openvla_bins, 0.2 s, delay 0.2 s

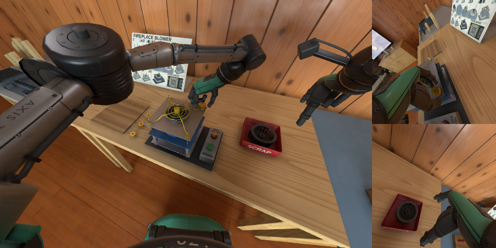R 350 -41 367, 1 66 75, 63 -59 51, 96, tips 15 -12 123, 23 106 124, 6 106 126, -10 40 66, -22 39 60. L 66 -81 485, 2 65 76, 96 19 -19, 33, tips 15 -22 125, 24 -70 125, 6 -71 125, -10 -40 66, -22 -39 59. Base. Head 4 41. Camera 481, -1 -66 -75

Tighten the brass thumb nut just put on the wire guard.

128 128 128 128 128 128 255 128 128 128 128 128 128 128 128 128 128 128 128 128 128 128 128 128 128 128 126 126 89 128 128 128 128 128 128 128 128 128 128 128 128 128 128 128 128 128 128 128 128
